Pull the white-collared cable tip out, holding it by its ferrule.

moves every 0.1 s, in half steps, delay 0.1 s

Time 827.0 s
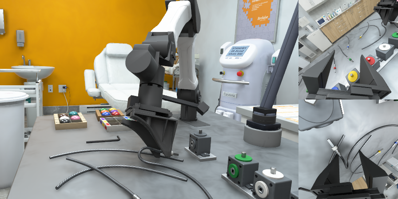C509 R510552381493587451534456417060 L554531317402518509519564574075

hold
R498502503500500500497
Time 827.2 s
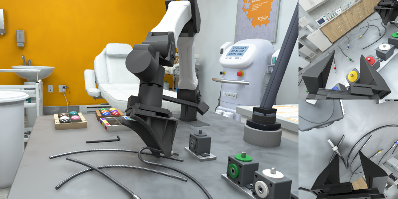C509 R510553381493587451533456417060 L554531317402518509519564574075

hold
R499496504502500501503
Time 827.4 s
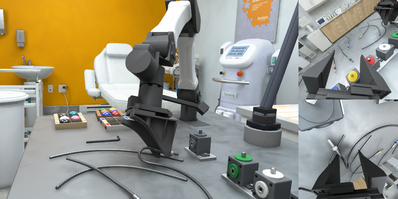C509 R510552381493587451533456417057 L554531317402518509519564574075

R502486508
R500470514
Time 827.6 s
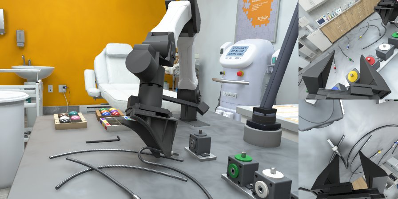C509 R510552381493587451533456417060 L554531317402518509519564574075

R502446518
R505422521497500501512
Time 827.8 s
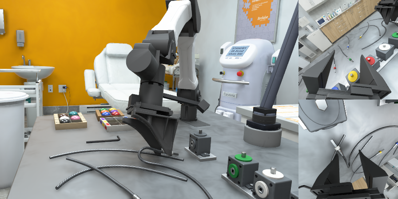C509 R511551383493588453533458416060 L554531317402518509519564574075

R503404521
R503402521496500502503
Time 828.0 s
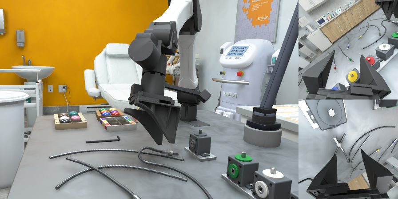C509 R512544386494588453533458416072 L554531317402518509519564574075

R503412521496500502500
R501428517
